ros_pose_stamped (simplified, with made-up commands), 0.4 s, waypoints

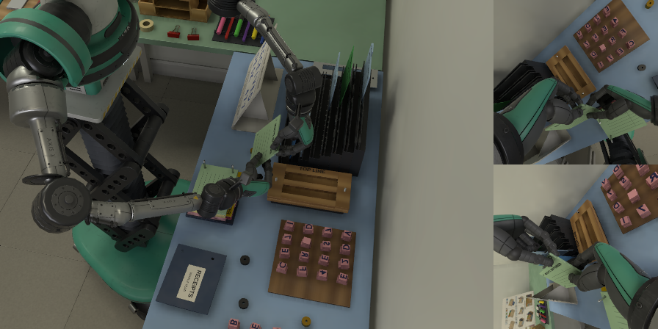R 463 -73 145, -8 100 -6, 78 3 -62, 0, tips 15 38 124, 24 52 126, 6 53 125, -10 40 61, -21 40 55. L 502 -70 198, -63 -6 -78, -77 -6 63, 2, tips 15 -38 125, 24 -55 125, 6 -56 125, -10 -43 56, -22 -41 51. Base. Camera 630 -882 1184, -15 59 -79, 97 25 0
right_pose: {position: {x: 0.4633, y: -0.0735, z: 0.1451}, orientation: {x: -0.641, y: -0.343, z: -0.274, w: 0.630}}
right_gripper: {position: 0.0000}
right_thumb: {thumb_x: 0.0152, thumb_y: 0.0376, thumb_z: 0.1237}
right_index: {index_x: 0.0240, index_y: 0.0518, index_z: 0.1257}
right_middle: {middle_x: 0.0061, middle_y: 0.0526, middle_z: 0.1246}
right_ring: {ring_x: -0.0096, ring_y: 0.0404, ring_z: 0.0611}
right_little: {little_x: -0.0206, little_y: 0.0398, little_z: 0.0553}
left_pose: {position: {x: 0.5017, y: -0.0698, z: 0.1982}, orientation: {x: 0.694, y: -0.638, z: -0.225, w: 0.248}}
left_gripper: {position: 0.0023}
left_thumb: {thumb_x: 0.0154, thumb_y: -0.0382, thumb_z: 0.1250}
left_index: {index_x: 0.0243, index_y: -0.0552, index_z: 0.1253}
left_middle: {middle_x: 0.0063, middle_y: -0.0559, middle_z: 0.1254}
left_ring: {ring_x: -0.0099, ring_y: -0.0429, ring_z: 0.0559}
left_little: {little_x: -0.0218, little_y: -0.0415, little_z: 0.0509}
base: {forward: 0.0000, left: 0.0000, turn_left: 0.000}

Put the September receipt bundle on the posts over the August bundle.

right_pose: {position: {x: 0.4632, y: -0.0735, z: 0.1455}, orientation: {x: -0.641, y: -0.343, z: -0.274, w: 0.630}}
right_gripper: {position: 0.0002}
right_thumb: {thumb_x: 0.0164, thumb_y: 0.0482, thumb_z: 0.1203}
right_index: {index_x: 0.0220, index_y: 0.0448, index_z: 0.1227}
right_middle: {middle_x: 0.0059, middle_y: 0.0479, middle_z: 0.1225}
right_ring: {ring_x: -0.0095, ring_y: 0.0413, ring_z: 0.0571}
right_little: {little_x: -0.0208, little_y: 0.0402, little_z: 0.0530}
left_pose: {position: {x: 0.5017, y: -0.0700, z: 0.1983}, orientation: {x: 0.694, y: -0.638, z: -0.225, w: 0.248}}
left_gripper: {position: 0.0148}
left_thumb: {thumb_x: 0.0153, thumb_y: -0.0316, thumb_z: 0.1249}
left_index: {index_x: 0.0242, index_y: -0.0617, index_z: 0.1252}
left_middle: {middle_x: 0.0063, middle_y: -0.0620, middle_z: 0.1254}
left_ring: {ring_x: -0.0099, ring_y: -0.0419, ring_z: 0.0574}
left_little: {little_x: -0.0213, little_y: -0.0400, little_z: 0.0529}
base: {forward: 0.0001, left: -0.0001, turn_left: 0.000}
